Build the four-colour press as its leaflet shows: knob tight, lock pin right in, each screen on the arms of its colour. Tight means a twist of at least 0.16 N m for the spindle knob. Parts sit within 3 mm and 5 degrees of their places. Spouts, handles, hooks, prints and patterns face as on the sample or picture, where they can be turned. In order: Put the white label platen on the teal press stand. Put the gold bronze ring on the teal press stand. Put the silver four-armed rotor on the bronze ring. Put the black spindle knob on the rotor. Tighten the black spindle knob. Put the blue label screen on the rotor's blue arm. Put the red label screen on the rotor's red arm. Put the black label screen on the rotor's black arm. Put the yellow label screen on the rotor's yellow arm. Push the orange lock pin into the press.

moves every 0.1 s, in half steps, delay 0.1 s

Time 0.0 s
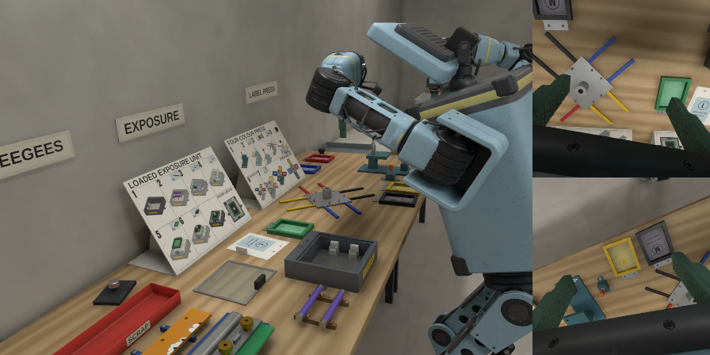C518 R651565627500600500439501421110e727526629 L566573596500600501439500421110e537527525

hold
B500499501
B501495502
B502491503
B503486505
B504482507
B505478509
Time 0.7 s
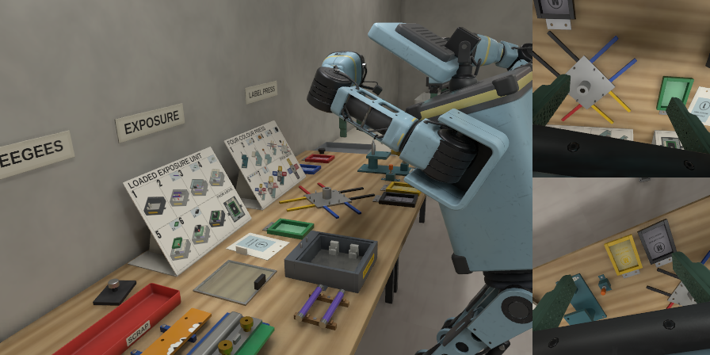C518 R652565630501600500440501420110e727526633 L567573598500600501440501420110e538527527

B506474511
B507471512
B507468513
B508466513
B508465514
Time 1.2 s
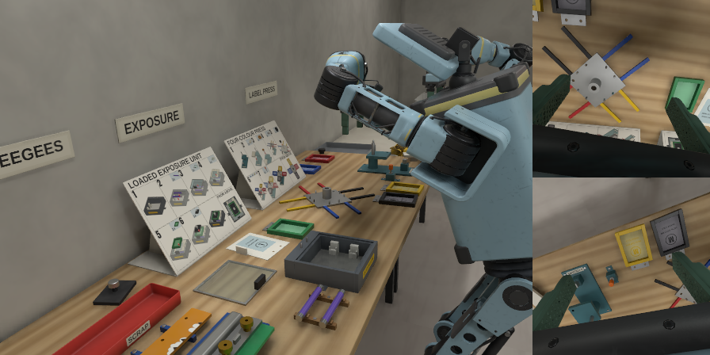C518 R654565646501600500444501417110e729526654 L570573610500600501444501417110e546527539

B508464515
B509464515
B509464515
B508464514
B508465514
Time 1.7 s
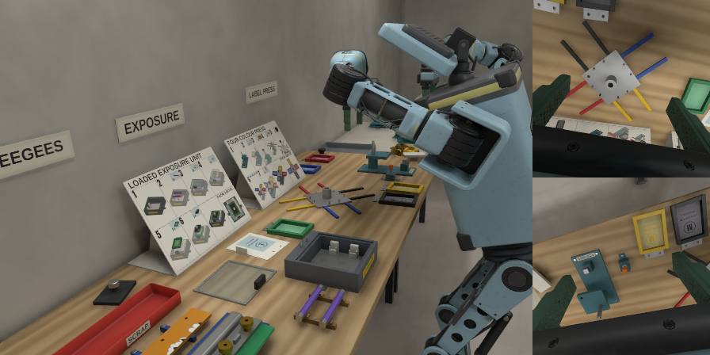C518 R655565665501600500448501414110e730526678 L573573625500600501449501414110e553527553

B507468513
B507470512
B506473511
B506476510
B505480508
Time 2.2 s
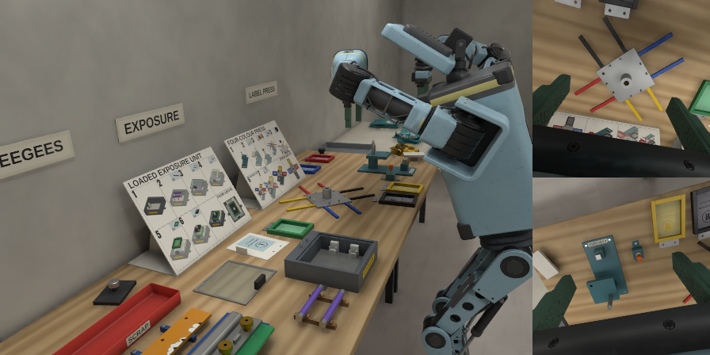C518 R655565680500600500452500412110e729526694 L576573637500600501452500412110e558527562

B504484506
B502488505
B501493503
hold
hold
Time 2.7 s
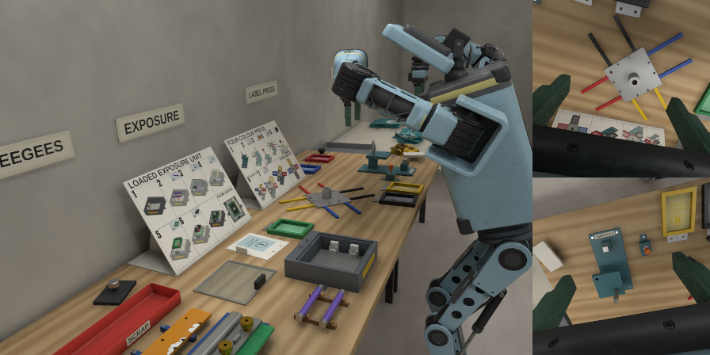C518 R655565688500600500454500411110e729526703 L577573643500600500454500411110e561527567

hold
hold
hold
hold
R500500503500502500500
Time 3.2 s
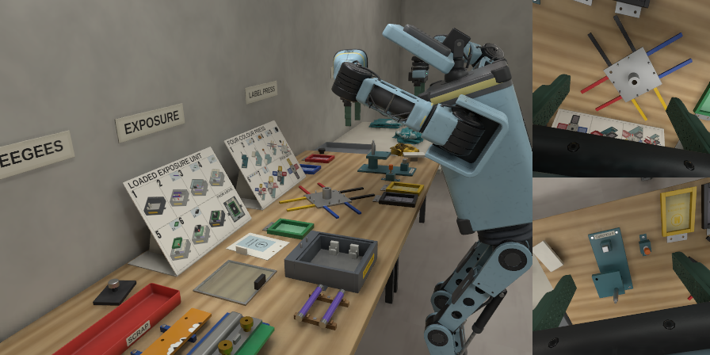C518 R655565688500600500454501411110e729526703 L576573642500600501454500411110e561527567

R499498507501508501500
R499498516500518503500
R500498525499528504500
R503496534500536506500
R505496541500544506500e513520501
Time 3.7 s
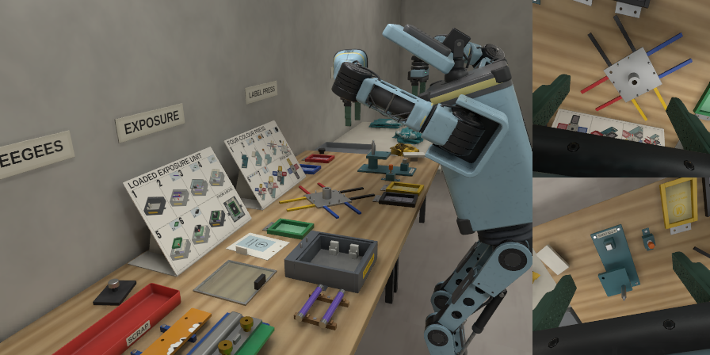C518 R655564691498600500443499418110e730528703 L576573642500600501454501411110e561527567

R505496549499552507500e513526504
R506498556497560509500e514528503
R511502561497566509500e516530501
R513506566497570506500e514530503
R516510569494574506500e511534506
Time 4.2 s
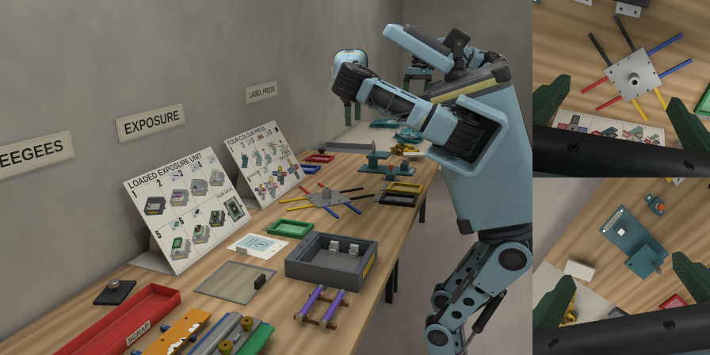C518 R657564707491600501407492464110e735536704 L576573642500600501454501411110e561527567

R519514572494578506500e511538506
R522518572493582504500e509538506
R523524570492582503500e504536507
R525526569490582502500e502538510
R525530566492582500500e497536511
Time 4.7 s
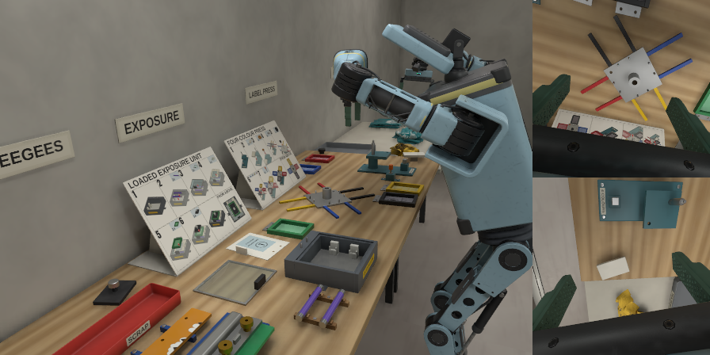C518 R662568725487599502406487532110e737545705 L576573642500600501454501411110e561527567

R525534563491580497500e494534511
R525536558493576496500e496534510
R523536551493572496500e493530510
R522534546494568494500e490524510
R520534542494562492500e490524510
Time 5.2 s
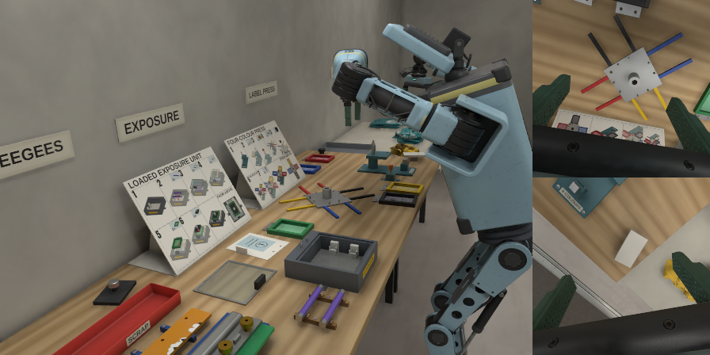C518 R670578743491600501459495591110e735555708 L576573642500600501454501411110e560527567

R517530537496556493500e492522509
R516526532499550493500e493516507
R513524527499542493500e489510509
R510518521500534494500e490506507
R510516515500526494500e492508506
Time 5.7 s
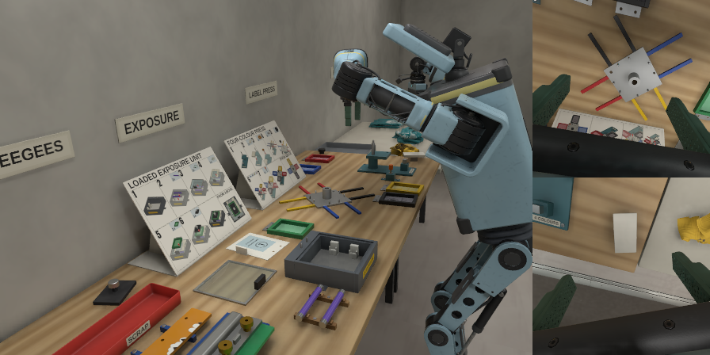C518 R674585752497600500503500600110e733559710 L576572642500600501454501411110e561527567

R507508510500518497500e497508503
R503504506499510499500
R500500503500504500500
hold
hold
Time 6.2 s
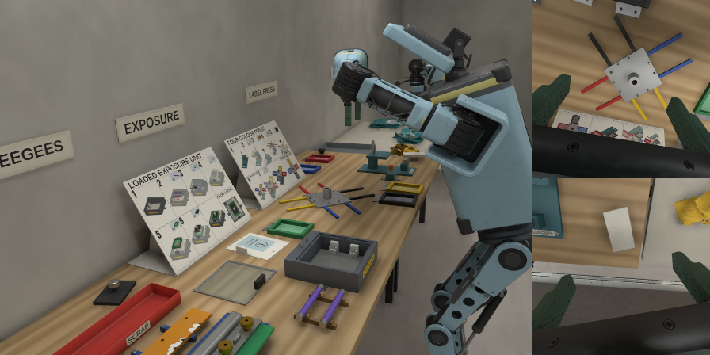C518 R675588754500600500518500598110e732560711 L576573642500600500454500411110e561527567

hold
R501514499500500500470
R501534499
R501558501
R501578501
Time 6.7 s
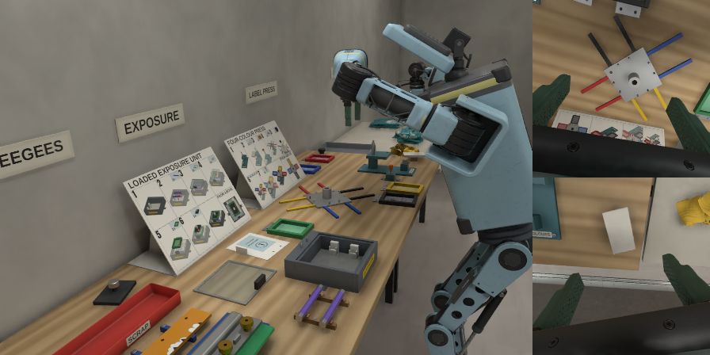C518 R675593754500600500518500598083e733560710 L576573642500600501454500411110e561527567

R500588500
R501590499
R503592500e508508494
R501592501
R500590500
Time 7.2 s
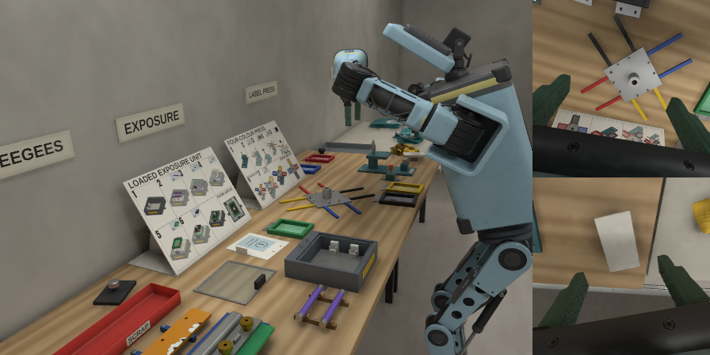C518 R675618754500600500518500598080e736561708 L576572642500600501454501411110e561527567

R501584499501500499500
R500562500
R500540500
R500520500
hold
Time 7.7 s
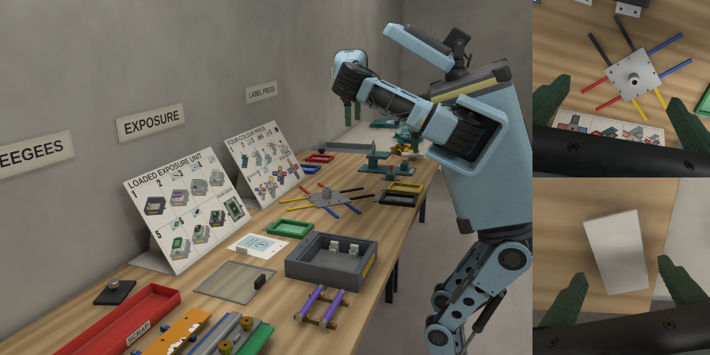C518 R675635754501600500519500598080e734561709 L576573642500600501454500411110e561527567

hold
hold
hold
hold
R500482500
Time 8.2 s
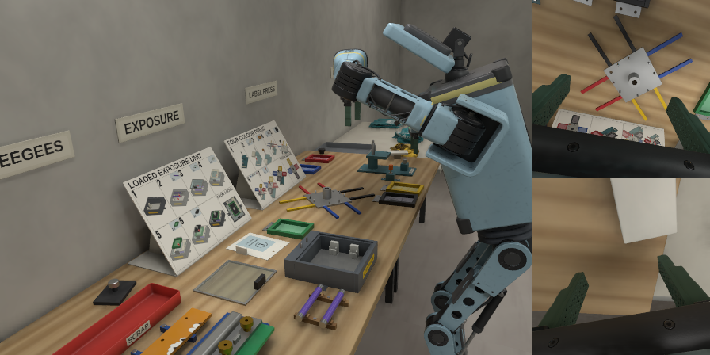C518 R675635754500600500519500598080e734561709 L576573642500600501454500411110e561527567

R500462500
R497436500
R490416502e501502499
R480410503e492506506
R473414505
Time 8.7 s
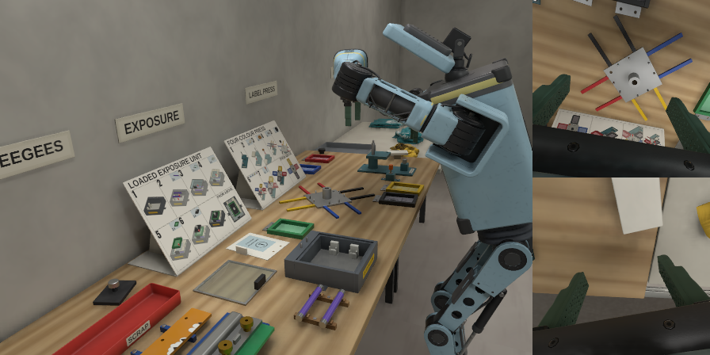C518 R674619754500600501519499598080e736561709 L577573642500600500454500411110e561527567

R476432505
R482456504
R490480502
hold
R500500500
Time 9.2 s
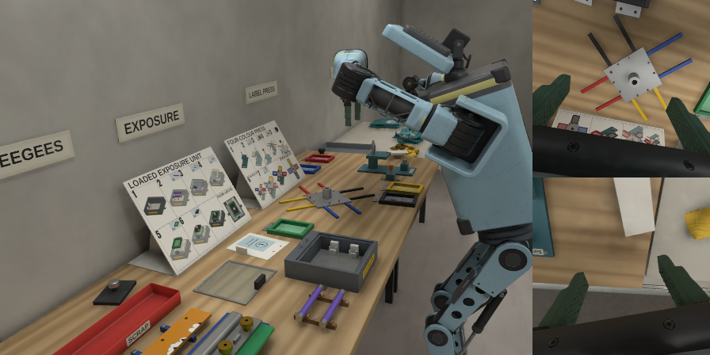C518 R669606755500600500518500598080e731561711 L577573642500600501454500411110e561527567

hold
R499504501
R493518507
R487536516
R478562526500502500500
R471582533
R468592536
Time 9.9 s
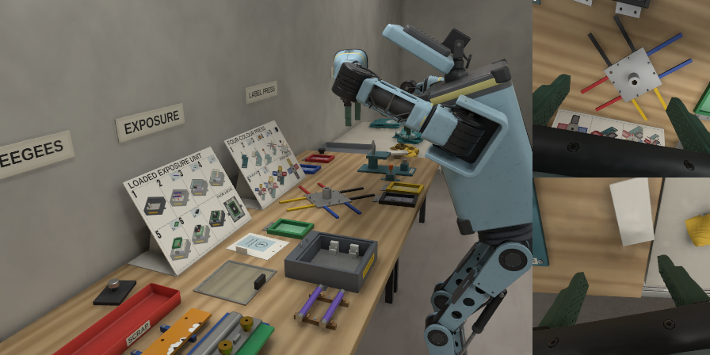C518 R666614759500600500519500598080e728561714 L577573642500600501454500411110e561527567

R468588536
R475568529
R485546519
R493524510
hold
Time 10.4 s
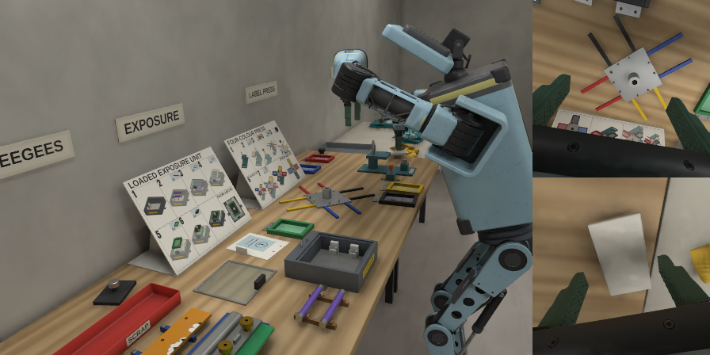C518 R659634767501600500519500598080e717565719 L576573642500600501454500411110e561527567

hold
hold
R500514500500502503500
R499528501
R500534500
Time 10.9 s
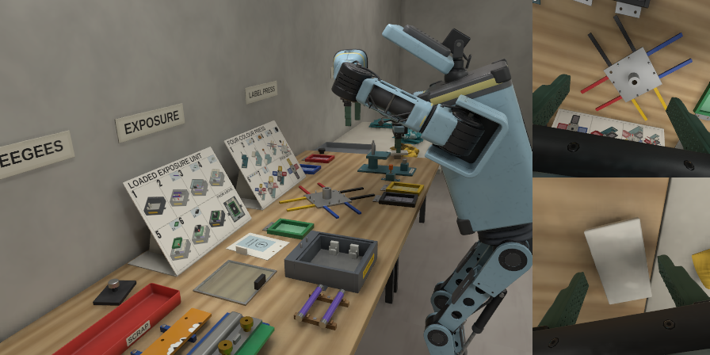C518 R659638767499600500520500598080e716565719 L576573642500600501454500411110e561527567

R500532500
R500520500
hold
hold
R500500500500500500468
hold
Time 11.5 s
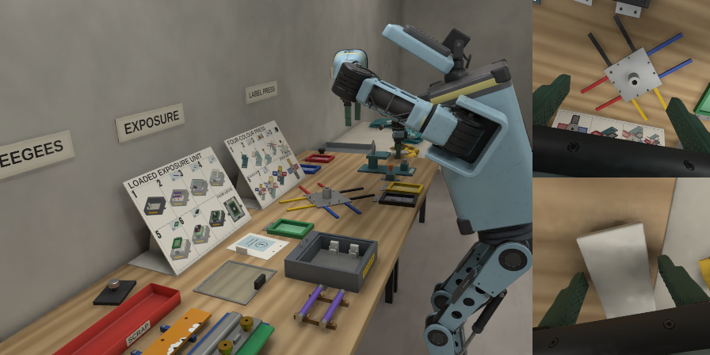C518 R659643767499600500520500598080e715566720 L576573642500600501454500411110e561527567

hold
hold
hold
hold
R500482500500500500490
R500462497
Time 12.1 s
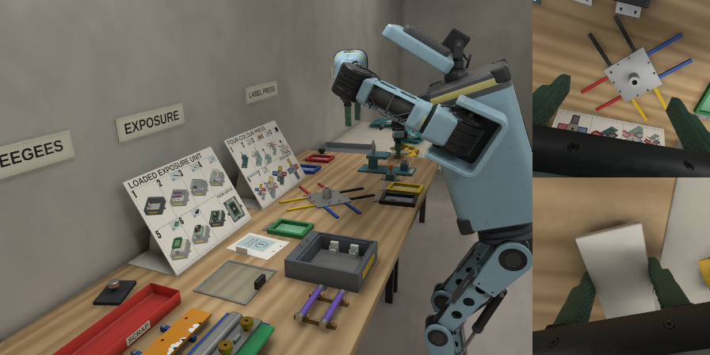C518 R659643767499600500520500598057e715566720 L576573642500600501454500411110e561527567

R501448484500504500500
R500444466500508500500
R496454438500512500500
R496470412500516500500
R497476400499520499500e542494480
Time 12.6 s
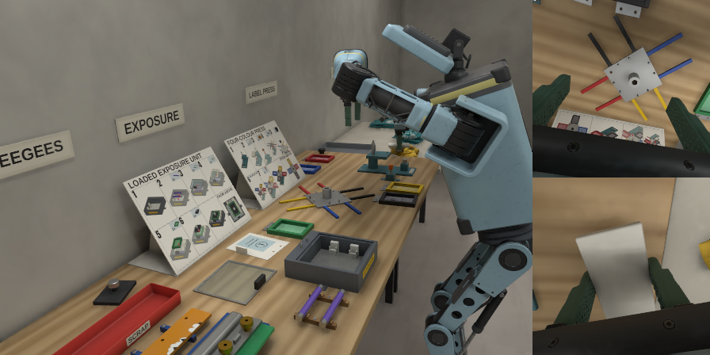C518 R658631760499600501526500597057e722563717 L576573642500600501454500411110e561527567

R497476397497520500500e537498480
R496478398499520501500e534500480
R496478404499518501500e525496483
R496484424499514499500
R497490449499510499500
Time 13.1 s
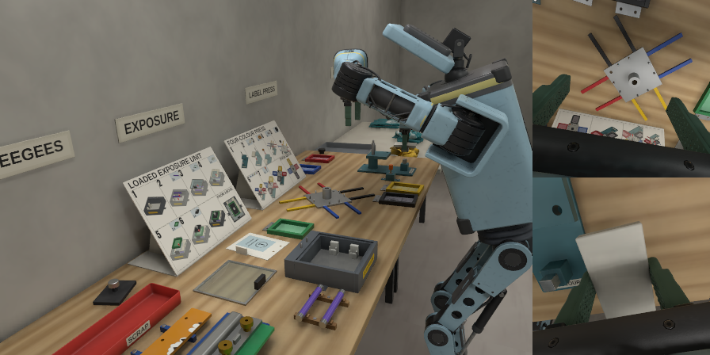C518 R658624732499600501543500590057e732562711 L577573642500600500454500411110e561527567

R498494476
hold
R499500499
hold
R500500497
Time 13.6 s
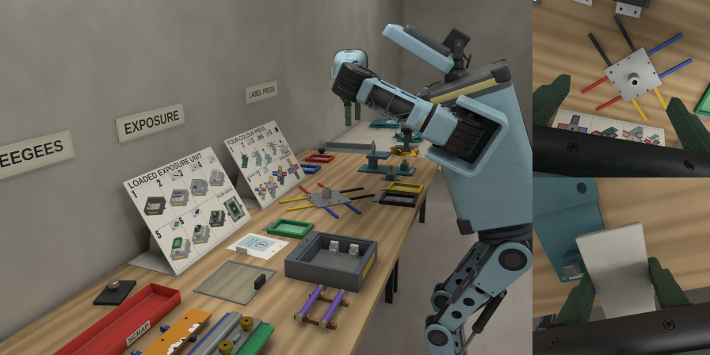C518 R657623725500600500547500588057e732561711 L577573642500600501454500411110e561527567

R494502489
R488502478
R483504463
R477506455
R475508451500502500500
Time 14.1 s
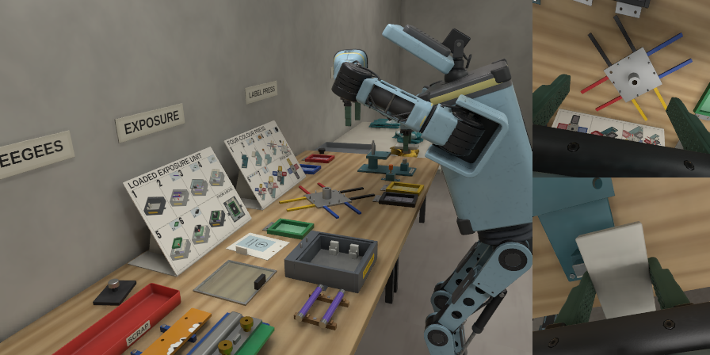C518 R655624720500600500547500588057e731561712 L576573642500600501454500411110e561527567

R477508452
R480506461499500501500
R486504472
R493510485
R497516494
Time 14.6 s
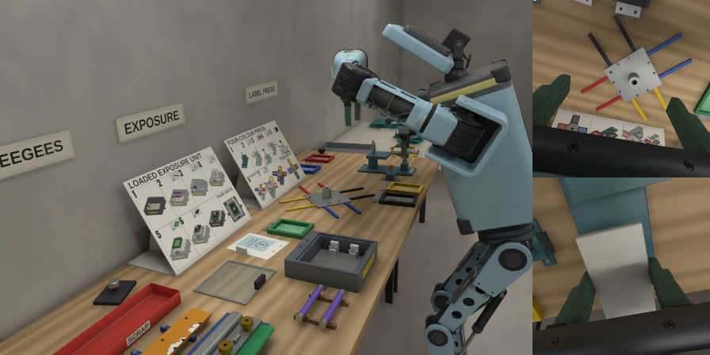C518 R649626709499600500547500588057e725562715 L576573642500600501454500411110e561527567

R500520500
R500524500
R501534501
R501540501
hold
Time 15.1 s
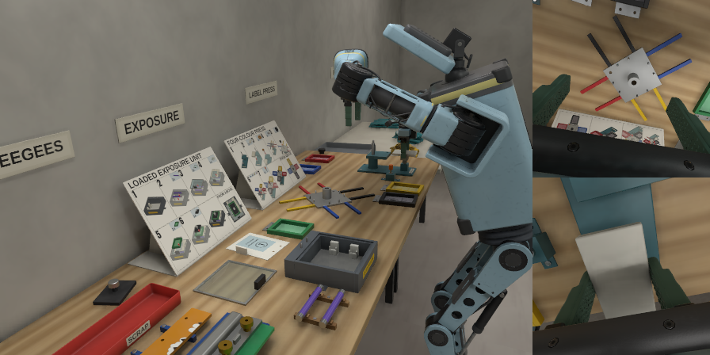C518 R649629708500600501547499588058e725562715 L577573642500600501454501411110e561527567

R499502499
hold
hold
R500500497500500500515
hold
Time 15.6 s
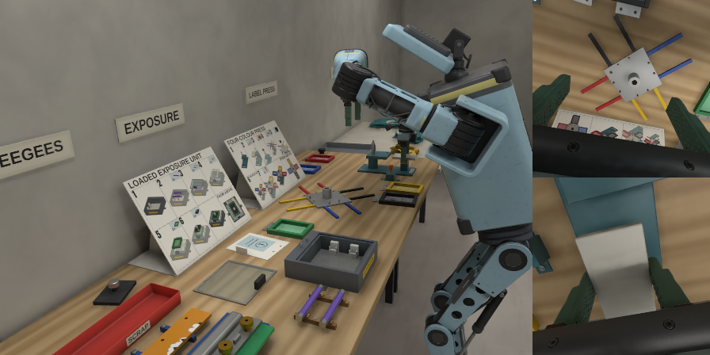C518 R649632709499600500547500588057e725563716 L577572642500600501454500411110e561527567

hold
R500500500
hold
hold
hold
R500482500 L494504483500498500460
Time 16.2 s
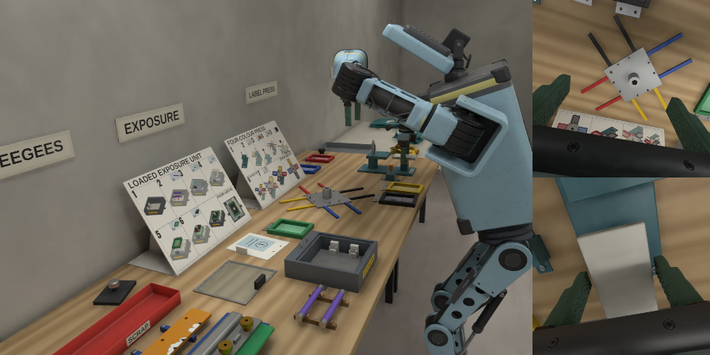C518 R649632708499600500547500588072e725563716 L576573642500600501454500411110e561527567

R500462500 L484506462500494500460
R494438500 L472510437500490500460
R490418502500502500500 L465514416500488500500
R482408502e496496501 L462516407500486500500e466504406
R473406502499504499500e466498517 L462518404499486499460e471506404
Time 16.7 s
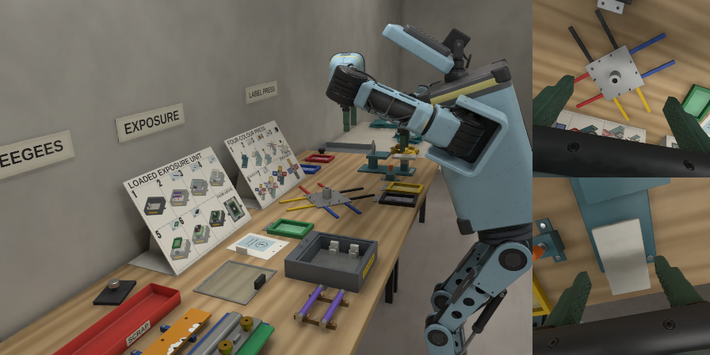C518 R648617709499600500548501588072e725562715 L570575627500600501461501408095e554528554

R470408502500506497500 L462516404499486499472e479514401
R470414505 L461518406499486499500e485514398
R477436503500502500500 L461518403499486499500
R486456500500502500500 L462514404499486501500
R494480500 L462518404499486501500
